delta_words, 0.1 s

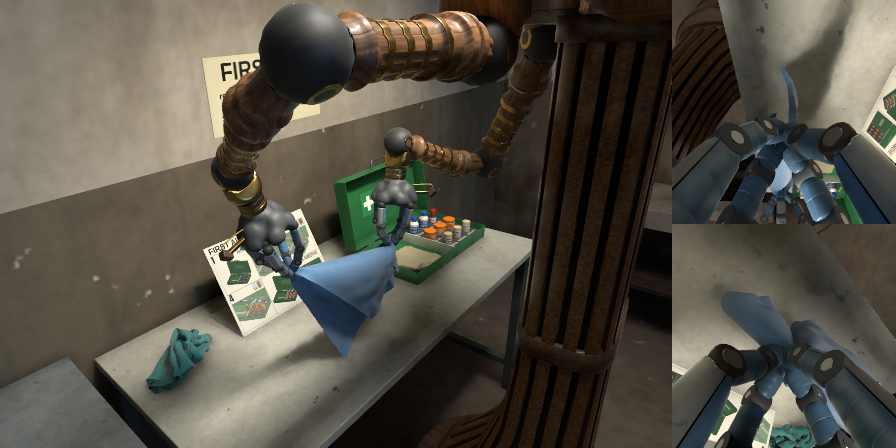R 133 582 1218, -10 98 -18, -66 -20 -72, 5, tips 0 -12 180, 9 -2 181, 0 13 179, -14 1 178. L -138 507 936, 27 93 26, -96 29 -1, 0, tips 0 9 180, 11 2 181, 0 -10 179, -10 -1 178. Base. Camera 1678, -2 40 92, 100 5 0

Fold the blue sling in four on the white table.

R right 8 up 27 away 4 tipnear 2 ccw 1 close 5t500527482i464501472m500465476r532500477 L right 5 up 6 near 2 tipnear 1 tipright 1t500475483i462498472m499533475r532501477 B500500500
